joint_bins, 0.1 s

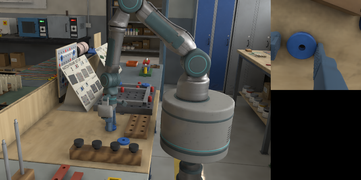R joints -24 43 129 45 10 -38, 387 193 14, -4 11 -99, -29 95 12, 69. Torso joints 254. Base. Camera -217 1200 598, 40 -86 -31, -90 -43 2

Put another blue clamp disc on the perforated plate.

128 128 128 127 128 129 132 128 128 128 128
